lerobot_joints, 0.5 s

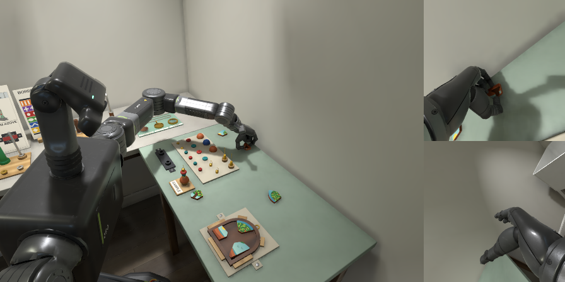R joints 25 24 36 130 -113 67 -103, 476 -323 259, 55 83 9, 83 -56 0, 96, tips 15 -12 123, 21 106 124, 4 106 125, -13 107 122, -28 104 102. L joints 93 76 -89 97 59 -61 54, 543 479 8, 0 0 -100, -91 -41 0, 14, tips 18 -26 107, 17 -66 108, 6 -44 67, -10 -40 59, -21 -40 54. Torso joints 186. Base. Camera 357 -440 678, 3 83 -56, 100 -5 -2
{"right_j1.pos": 24.9, "right_j2.pos": 24.4, "right_j3.pos": 35.9, "right_j4.pos": 129.8, "right_j5.pos": -113.4, "right_j6.pos": 67.4, "right_j7.pos": -103.5, "right_grip.pos": 100, "right_thumb_x.pos": 14.9, "right_thumb_y.pos": -12.0, "right_thumb_z.pos": 123.1, "right_index_x.pos": 21.1, "right_index_y.pos": 105.7, "right_index_z.pos": 124.2, "right_middle_x.pos": 3.9, "right_middle_y.pos": 106.3, "right_middle_z.pos": 125.3, "right_ring_x.pos": -12.6, "right_ring_y.pos": 106.7, "right_ring_z.pos": 121.6, "right_little_x.pos": -28.1, "right_little_y.pos": 104.4, "right_little_z.pos": 102.2, "left_j1.pos": 92.9, "left_j2.pos": 76.3, "left_j3.pos": -88.7, "left_j4.pos": 96.9, "left_j5.pos": 58.9, "left_j6.pos": -60.8, "left_j7.pos": 53.8, "left_grip.pos": 15, "left_thumb_x.pos": 17.6, "left_thumb_y.pos": -25.6, "left_thumb_z.pos": 107.1, "left_index_x.pos": 17.4, "left_index_y.pos": -65.7, "left_index_z.pos": 108.0, "left_middle_x.pos": 6.3, "left_middle_y.pos": -43.7, "left_middle_z.pos": 67.4, "left_ring_x.pos": -9.7, "left_ring_y.pos": -40.0, "left_ring_z.pos": 59.4, "left_little_x.pos": -21.3, "left_little_y.pos": -40.0, "left_little_z.pos": 53.7, "t1.pos": 186.4, "forward.pos": 0.0, "left.pos": 0.0, "turn_left.pos": 0.0}

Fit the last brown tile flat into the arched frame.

{"right_j1.pos": 24.9, "right_j2.pos": 24.4, "right_j3.pos": 35.9, "right_j4.pos": 129.8, "right_j5.pos": -113.4, "right_j6.pos": 67.4, "right_j7.pos": -103.5, "right_grip.pos": 100, "right_thumb_x.pos": 14.9, "right_thumb_y.pos": -12.0, "right_thumb_z.pos": 123.1, "right_index_x.pos": 21.1, "right_index_y.pos": 105.6, "right_index_z.pos": 124.3, "right_middle_x.pos": 3.9, "right_middle_y.pos": 106.3, "right_middle_z.pos": 125.3, "right_ring_x.pos": -12.6, "right_ring_y.pos": 106.7, "right_ring_z.pos": 121.6, "right_little_x.pos": -28.2, "right_little_y.pos": 104.3, "right_little_z.pos": 102.2, "left_j1.pos": 94.1, "left_j2.pos": 76.6, "left_j3.pos": -87.6, "left_j4.pos": 97.2, "left_j5.pos": 60.0, "left_j6.pos": -62.7, "left_j7.pos": 52.6, "left_grip.pos": 0, "left_thumb_x.pos": 17.6, "left_thumb_y.pos": -28.1, "left_thumb_z.pos": 104.7, "left_index_x.pos": 18.4, "left_index_y.pos": -59.6, "left_index_z.pos": 105.6, "left_middle_x.pos": 6.3, "left_middle_y.pos": -44.7, "left_middle_z.pos": 63.6, "left_ring_x.pos": -9.8, "left_ring_y.pos": -41.0, "left_ring_z.pos": 57.2, "left_little_x.pos": -21.4, "left_little_y.pos": -41.2, "left_little_z.pos": 51.2, "t1.pos": 186.5, "forward.pos": 0.0, "left.pos": 0.0, "turn_left.pos": 0.0}
